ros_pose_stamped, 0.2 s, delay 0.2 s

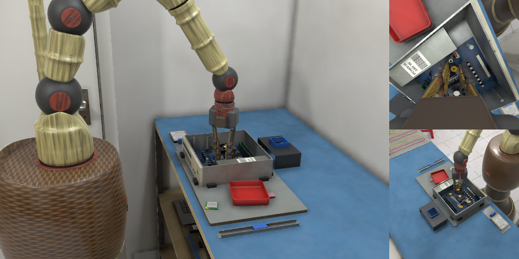R 535 60 60, 0 0 -100, -87 49 0, 25. Camera 184 -1145 686, 19 90 -39, 98 -20 1
pose: {position: {x: 0.5350, y: 0.0595, z: 0.0597}, orientation: {x: -0.504, y: 0.864, z: -0.002, w: 0.001}}
gripper: {position: 0.0248}

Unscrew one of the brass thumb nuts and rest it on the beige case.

pose: {position: {x: 0.5346, y: 0.0595, z: 0.0600}, orientation: {x: -0.504, y: 0.864, z: -0.002, w: 0.001}}
gripper: {position: 0.0077}
